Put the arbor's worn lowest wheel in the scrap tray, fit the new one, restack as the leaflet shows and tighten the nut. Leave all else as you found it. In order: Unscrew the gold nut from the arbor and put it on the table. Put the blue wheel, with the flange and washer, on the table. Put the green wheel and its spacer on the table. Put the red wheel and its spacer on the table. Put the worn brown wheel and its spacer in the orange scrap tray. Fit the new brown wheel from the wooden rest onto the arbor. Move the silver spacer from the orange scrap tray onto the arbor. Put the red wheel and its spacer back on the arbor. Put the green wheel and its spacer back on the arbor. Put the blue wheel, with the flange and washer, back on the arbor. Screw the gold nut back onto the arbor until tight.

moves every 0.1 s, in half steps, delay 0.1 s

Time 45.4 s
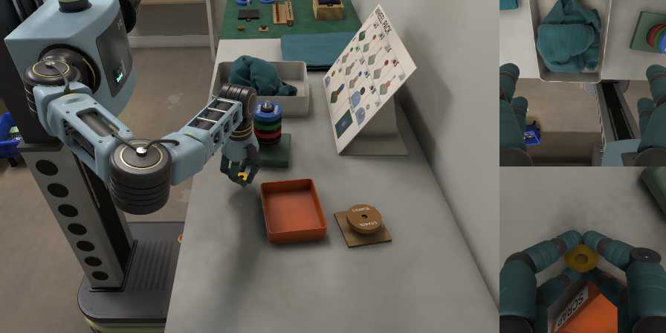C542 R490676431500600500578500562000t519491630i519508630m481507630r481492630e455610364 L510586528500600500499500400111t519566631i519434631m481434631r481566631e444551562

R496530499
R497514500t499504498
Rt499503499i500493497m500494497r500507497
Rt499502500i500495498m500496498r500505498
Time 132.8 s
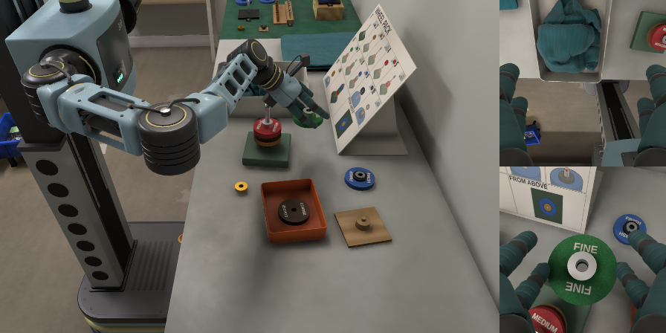C542 R533641457568571518525500403082t519451631i519549631m481541633r481458633e465601377 L510586528500600500499500400111t519566631i519434631m481434631r481566631e444552562

R440450522500518500500
R432452526500520500500
R425458528499524502500
R421466530499526502500
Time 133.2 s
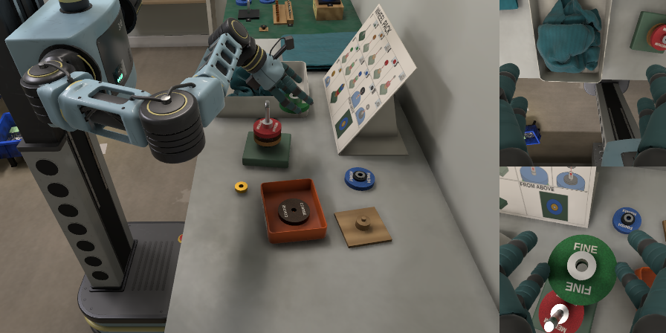C542 R524633460570570511515501401082t519451631i519549631m481541633r481458633e467597380 L510586528500600500499500400111t519566631i519434631m481434631r481566631e444552562

R425484528499524502500
R435502526500520500500
R457518517500514500500
R475528509
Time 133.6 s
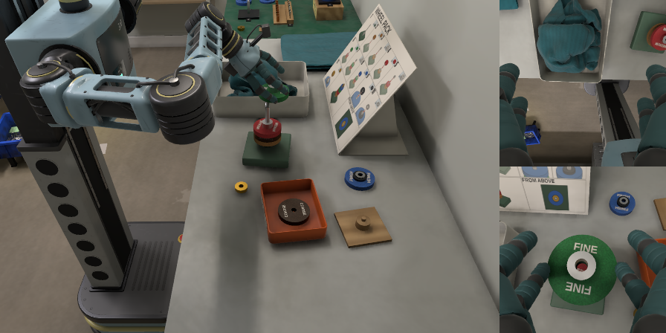C542 R512629465571571501501500400082t519451631i519549631m481541633r481458633e471594388 L510586528500600500499500400111t519566631i519434631m481434631r481566631e444552562

R490524503
R496514499
hold
hold
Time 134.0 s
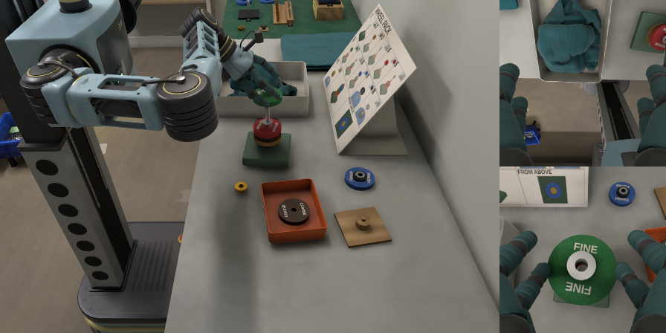C542 R509633466571571499498500400082t519451631i519549631m481541633r481458633e472596390 L510586528500600500499500400111t519566631i519434631m481434631r481566631e444552562

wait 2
R498500499
R498502496
R498506496
R497510498
R498512499
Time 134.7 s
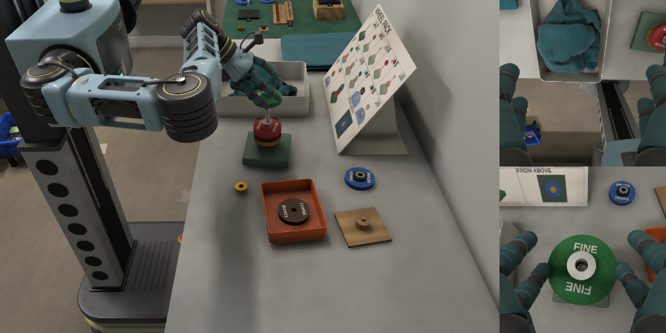C542 R509634466571571499498500400082t519451631i519549631m481541633r481458633e471596390 L510586528500600500499500400111t519566631i519434631m481434631r481566631e444552562

R498512499
R498510499
R498510499
R497510500
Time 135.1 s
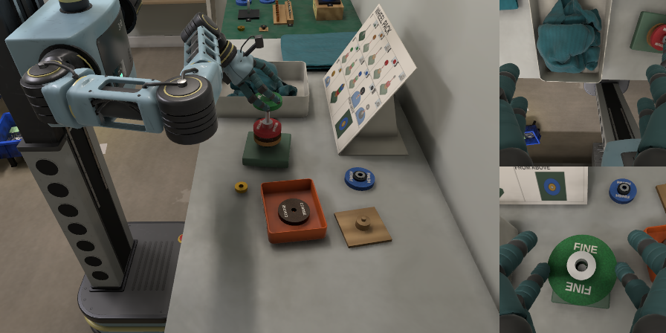C542 R509636466571571499498500400082t519451631i519549631m481541633r481458633e472597390 L510586528500600500499500400111t519566631i519434631m481434631r481566631e444552562

R498510499
R498512499
R497512498
hold
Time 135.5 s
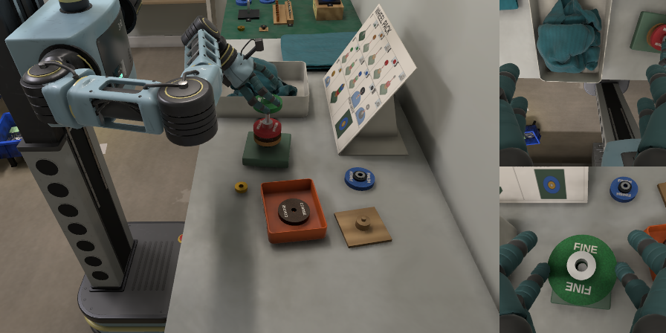C542 R509638466571571499498500400082t519451631i519549631m481541633r481458633e472598390 L510586528500600500499500400111t519566631i519434631m481434631r481566631e444552562

hold
hold
hold
R498514499
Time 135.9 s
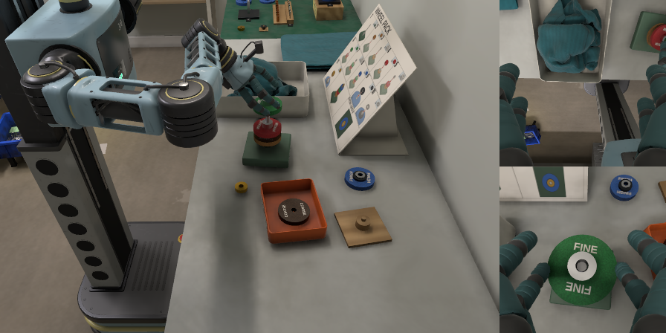C542 R509639466571571499498500400082t519451631i519549631m481541633r481458633e472598390 L510586528500600500499500400111t519566631i519434631m481434631r481566631e444552562

R498532499
R498548499
R497552500
R497544500
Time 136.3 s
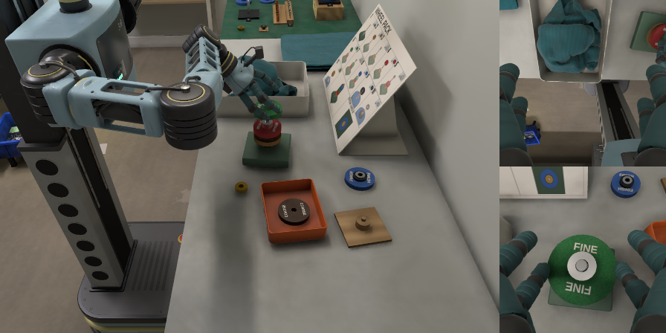C542 R509644466571571499498500400082t519451631i519549631m481541633r481458633e472600390 L510586528500600500499500400111t519566631i519434631m481434631r481566631e444552562

R497532500
hold
hold
R497500498
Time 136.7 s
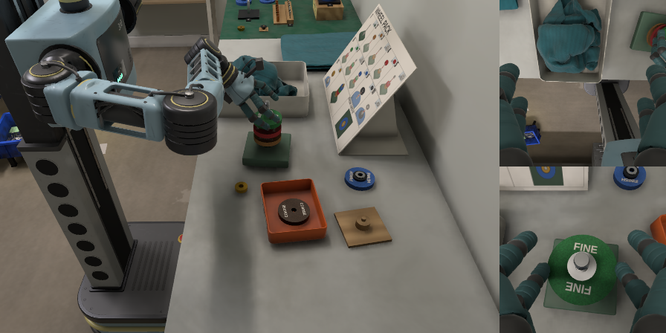C542 R509650466571571499498500400082t519451631i519549631m481541633r481458633e472603391 L510586528500600500499500400111t519566631i519434631m481434631r481566631e444552562

hold
hold
hold
Rm500494500r500506500
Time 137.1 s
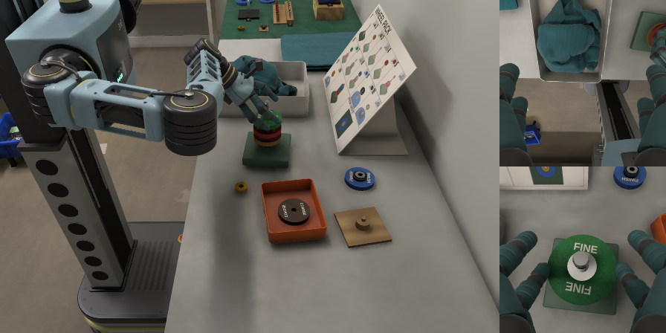C542 R509650466571571499498500400082t519451631i519549631m481542633r481458633e472604390 L510586528500600500499500400111t519566631i519434631m481434631r481566631e444552562

Rm500501500r500501500
Rt500498500i500502500m500502500r500498500
Rt500495500i500505500m500504500r500496500
Rt500494500i500505500m500504501r500495501
Rt500496500
Rm500506499r500494499
Rm500506498r500494498
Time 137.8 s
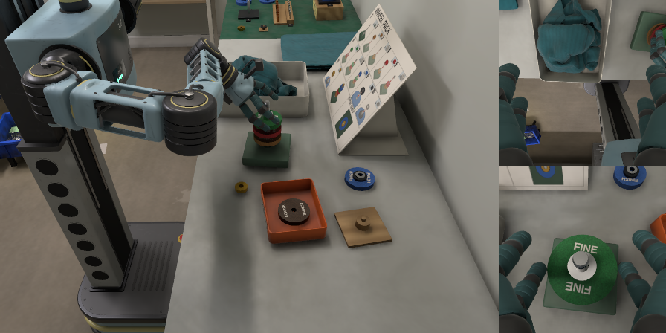C542 R509650466571571499498500400092t519445631i519554631m481546634r481453634e472603390 L510586528500600500499500400111t519566631i519434631m481434631r481566631e444552562

Rm500507498r500494498
Rm500505498
Rr500497499
Rm500502499
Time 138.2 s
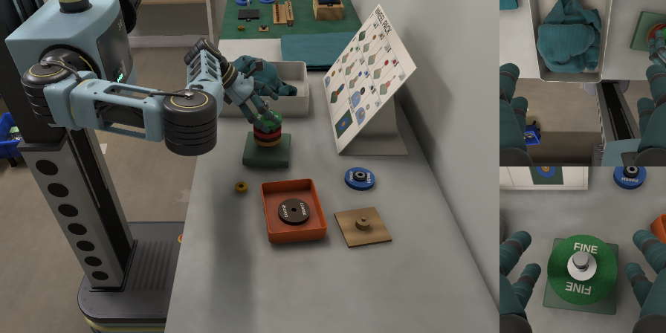C542 R509650466571571499498500400092t519445631i519554631m481553632r481447632e472603390 L510586528500600500499500400111t519566631i519434631m481434631r481566631e444552562

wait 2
R498484499t500505500i500496500m500496500r500504500
R501468498
R512458494i500496500m500496500
R528460484t500505501i500493501m500494501r500506501
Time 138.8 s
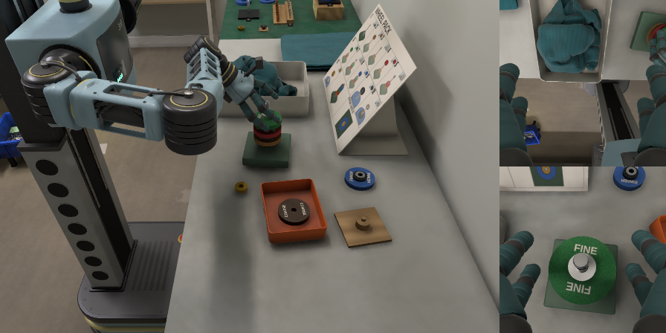C542 R509648466571571499498500400087t519449631i519552631m481552631r481448631e472603390 L510586528500600500499500400111t519566631i519434631m481434631r481566631e444552562

R556470470t500512500i500482500m500482500r500518500
R581482457t499500500i500500499m500500499r500501500
R601498447t500497499i500504499m500504499r500497499
R611510441e488500470
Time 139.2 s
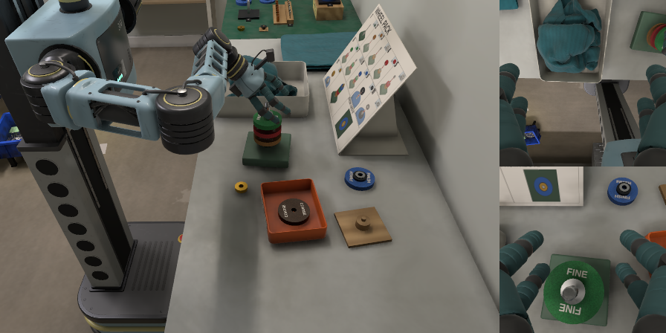C542 R517643462570571499498500400067t519457631i519541632m481541632r481459632e470600387 L510586528500600500499500400111t519566631i519434631m481434631r481566631e444552562

R612524440t500497500
R612534440i500502500
R608544442
R607552443
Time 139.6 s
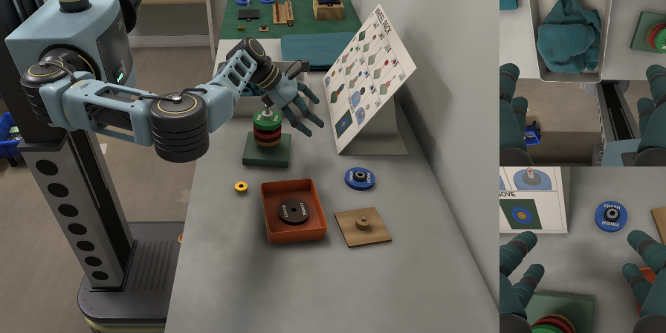C542 R536646452570571499498500400082t518450631i519549631m481549631r481451631e469601383 L510586528500600500499500400111t519566631i519434631m481434631r481566631e444552562

R603560445
R597568449
R588574452
R579576457
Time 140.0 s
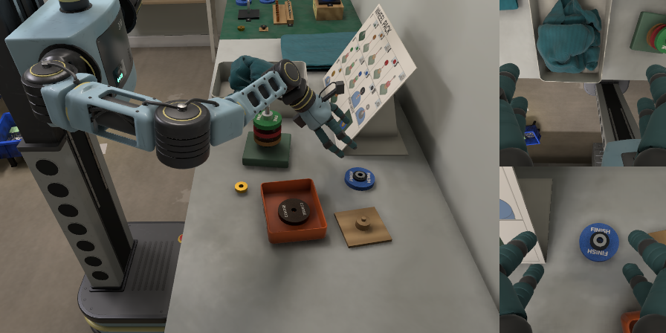C542 R555656443570572499498500400083t518450631i519549631m481550631r481451631e469605384 L510586528500600500499500400111t519566631i519434631m481434631r481566631e444552562

R558568467
R540552478
R520530487
hold
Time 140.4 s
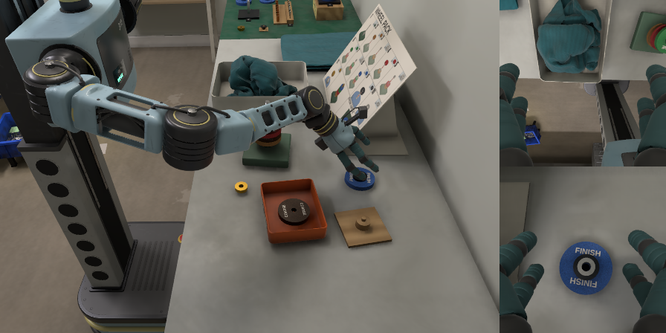C542 R567667437570571499498500400083t518450631i519549631m481550631r481451631e470611390 L510586528500600500499500400111t519566631i519434631m481434631r481566631e444552562

hold
R498500499498500499500
hold
hold
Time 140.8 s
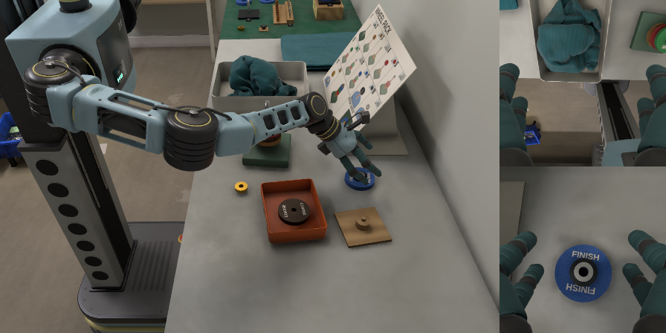C542 R568669437571571499498500400083t518450631i519549631m481550631r481451631e471612390 L510586528500600500499500400111t519566631i519434631m481434631r481566631e444552562

R497518500
R497534500
R497546500
R497542500
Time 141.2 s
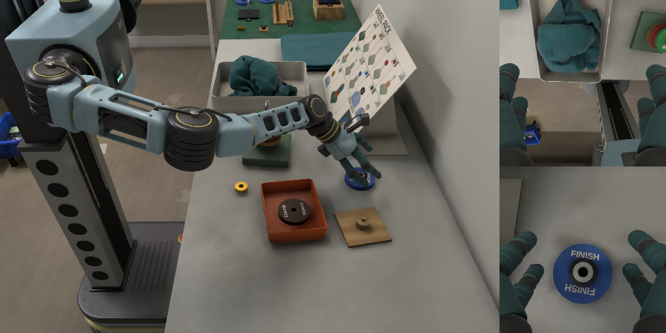C542 R568672437571571498498500400083t518450631i519549631m481550631r481451631e471613391 L510586528500600500499500400111t519566631i519434631m481434631r481566631e444552562

R497528498
hold
hold
hold
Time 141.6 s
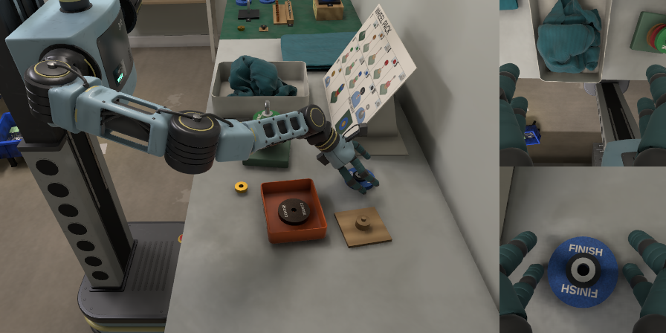C542 R568678437571571499498500400083t518450631i519549631m481550631r481451631e470616393 L510586528500600500499500400111t519566631i519434631m481434631r481566631e444552562

Rm500492500r500508500
Rm500483500r500517500
Rm500487502r500513502
Rm500490502r500510502
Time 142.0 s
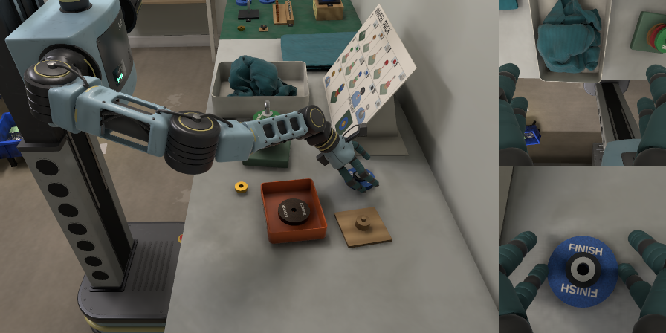C542 R568678437571571499498500400083t518450631i519549631m481542631r481458631e470616393 L510586528500600500499500400111t519566631i519434631m481434631r481566631e444552562

Rm500491502r500509502
R498500499m500489502r500512501
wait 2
Rm500489500
hold
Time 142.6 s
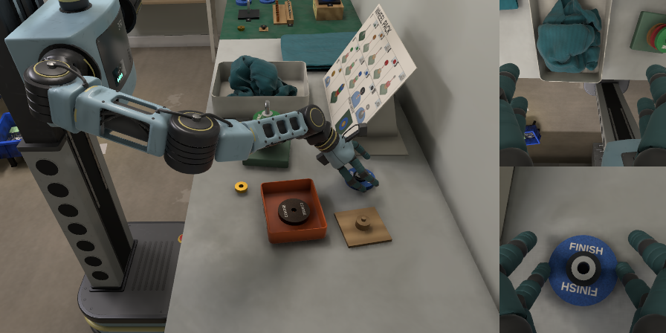C542 R568677437571571499498500400083t518450631i519549631m481542634r481459633e470616393 L510586528500600500499500400111t519566631i519434631m481434631r481566631e444552562

hold
R498486499
R497470500
R493454502
R486448505
R480446507
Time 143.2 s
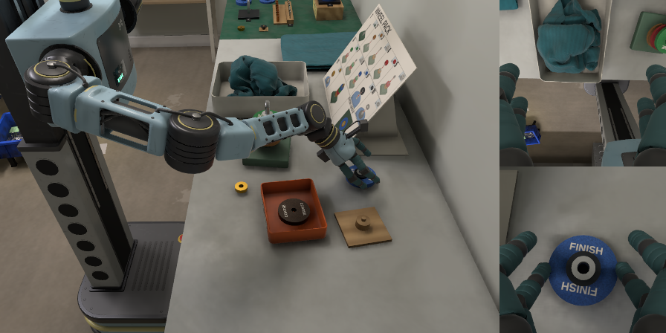C542 R568674437571571499498500400083t518450631i519549631m481542634r481459634e470614391 L510586528500600500499500400111t519566631i519434631m481434631r481566631e444552562

R474446510
R469448514
R467448517
R460450519e500470487
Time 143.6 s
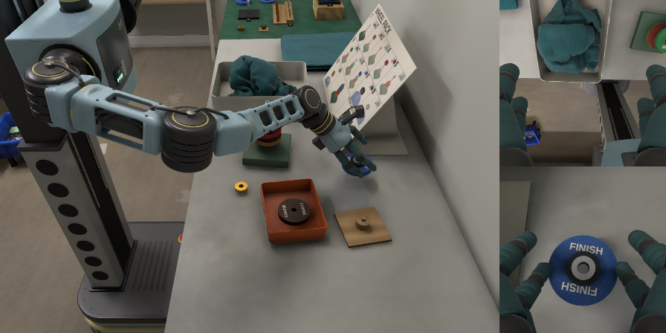C542 R564665438571571499498500400083t518450631i519549631m481542634r481459634e470610388 L510586528500600500499500400111t519566631i519434631m481434631r481566631e444552562

R456448521
R452450523
R449448524
R446448527
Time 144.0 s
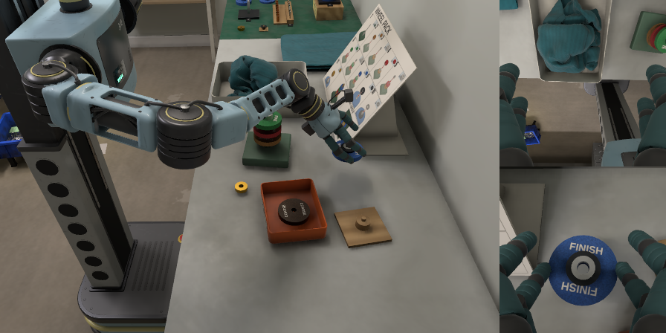C542 R557657442571571499498500400083t518450631i519549631m481542634r481459634e469605384 L510586528500600500499500400111t519566631i519434631m481434631r481566631e444552562

R444450527
R440450529
R437450530
R436450531
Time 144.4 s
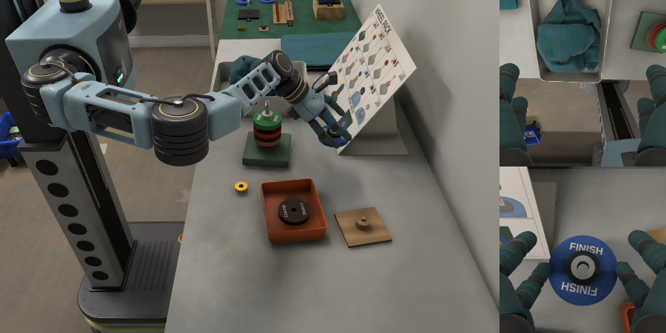C542 R548648446571570499498500400083t518450631i519549631m481542634r481459634e468602382 L510586528500600500499500400111t519566631i519434631m481434631r481566631e444552562

R436452531
R434456533
R434456533
R432458533
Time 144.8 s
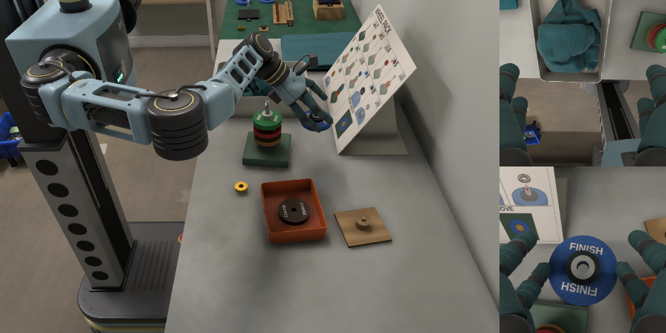C542 R537640452571570499498500400083t518450631i519549631m481542634r481459634e468598382 L510586528500600500499500400111t519566631i519434631m481434631r481566631e444552562

R432460533
R430462535
R429464536
R426468537
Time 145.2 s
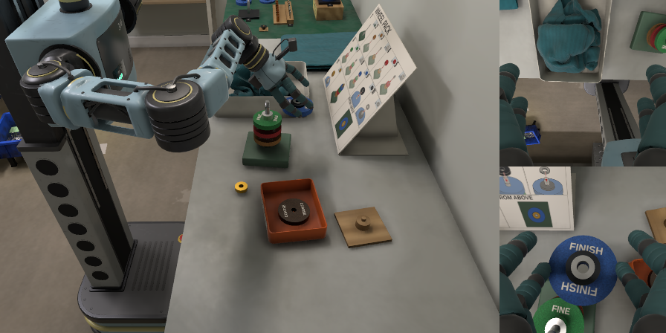C542 R526633457571571499498500400083t518450631i519549631m481542634r481459634e469595384 L510586528500600500499500400111t519566631i519434631m481434631r481566631e444552562

R426476537
R432488533
R441502528
R460518519
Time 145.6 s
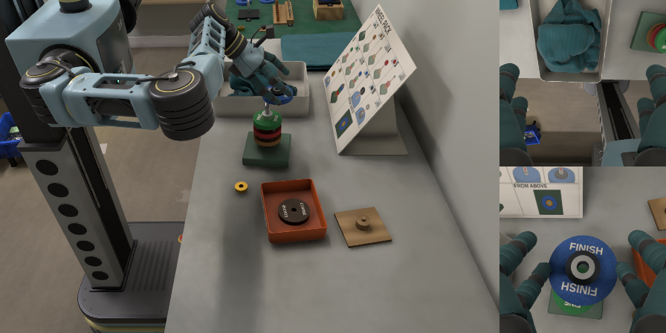C542 R514629463571570499498500400083t518450631i519549631m481542634r481459634e470592388 L510586528500600500499500400111t519566631i519434631m481434631r481566631e444552562

R477530510
R490524503
hold
hold
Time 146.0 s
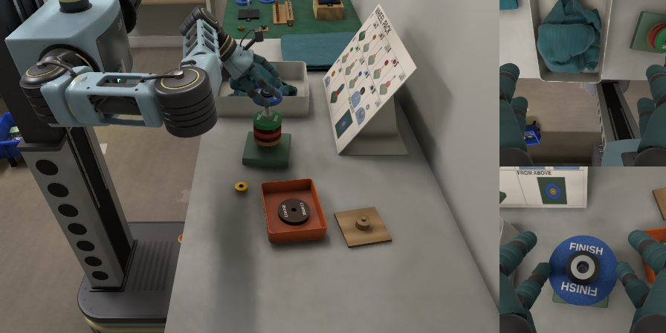C542 R509633466571571498498500400083t518450631i519549631m481542634r481459634e471594390 L510586528500600500499500400111t519566631i519434631m481434631r481566631e444552562

R497500500
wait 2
R498502499
R498506499
R498510499
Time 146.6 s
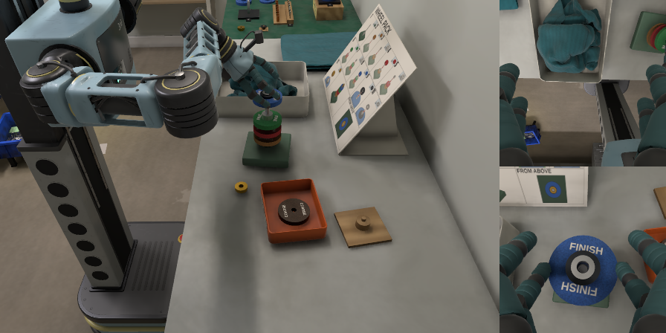C542 R509633466571571498498500400083t518450631i519549631m481542634r481459634e471594391 L510586528500600500499500400111t519566631i519434631m481434631r481566631e444552562

R498510499
R498512499
R497512498
R496512499
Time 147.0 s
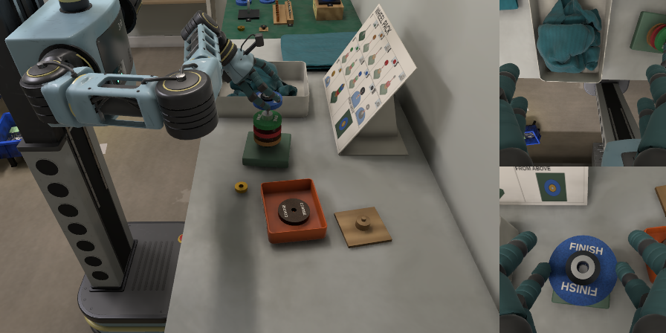C542 R509635466571571498498500400083t518450631i519549631m481542634r481459634e472595391 L510586528500600500499500400111t519566631i519434631m481434631r481566631e444552562

R496512499
R497512500
R498512499
R498510499
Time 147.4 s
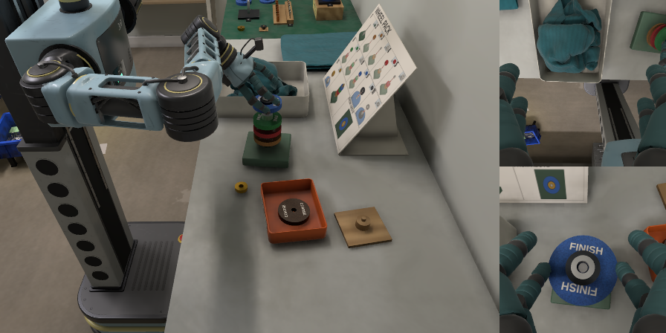C542 R509638466571571498498500400083t518450631i519549631m481542634r481459634e472596391 L510586528500600500499500400111t519566631i519434631m481434631r481566631e444552562

hold
hold
hold
R498508499
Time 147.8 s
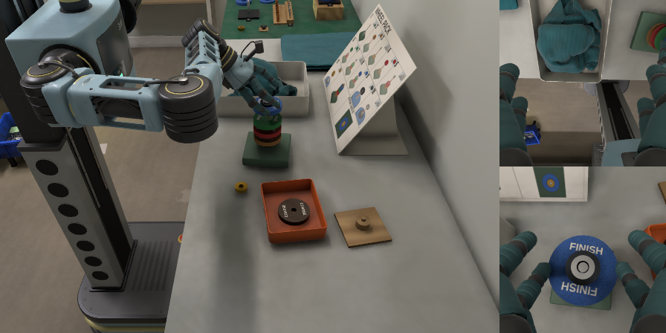C542 R509639466571571498498500400083t518450631i519549631m481542634r481459634e472597391 L510586528500600500499500400111t519566631i519434631m481434631r481566631e444552562

R498518499
R498524499
R497520500
R496512499
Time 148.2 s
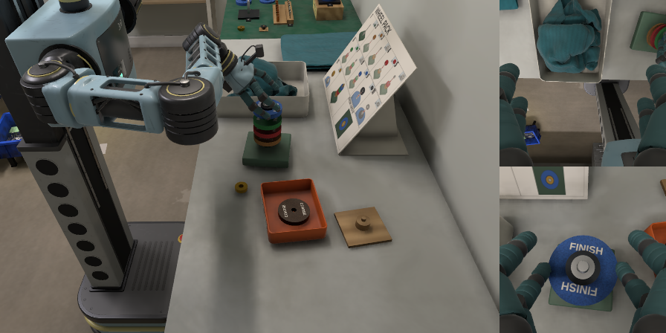C542 R509642466571571498498500400083t518450631i519549631m481542634r481459634e472598391 L510586528500600500499500400111t519566631i519434631m481434631r481566631e444552562

hold
hold
hold
hold
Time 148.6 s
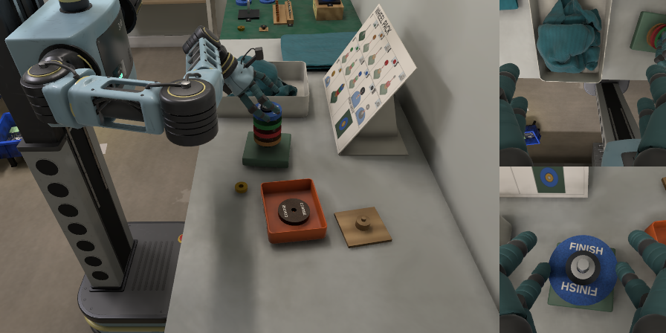C542 R509643466571571499498500400083t518450631i519549631m481542634r481458634e472599391 L510586528500600500499500400111t519566631i519434631m481434631r481566631e444552562

R498500499m500492500r500509500
Rm500497500r500503500
Rt500499500i500501500m500501500r500499500
Rt500496500i500504500m500503500r500497500
Rm500503501r500497501
hold
R498498499t500498500i500503500m500503500r500496500
Rm500505498r500494498
Rm500507497r500493497
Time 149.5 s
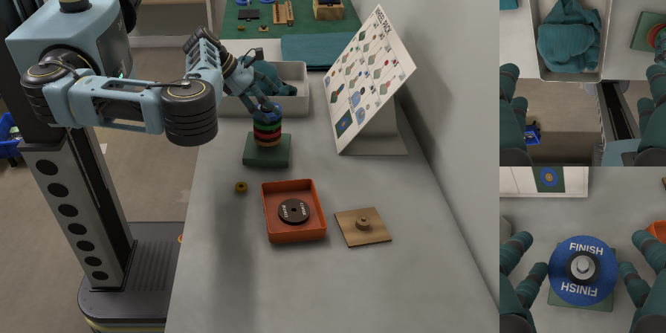C542 R509643466571571498498500400090t518446631i519553631m481546635r481455634e472599391 L510586528500600500499500400111t519566631i519434631m481434631r481566631e444552562

Rr500493498
Rm500505498r500495498
hold
Rr500498499
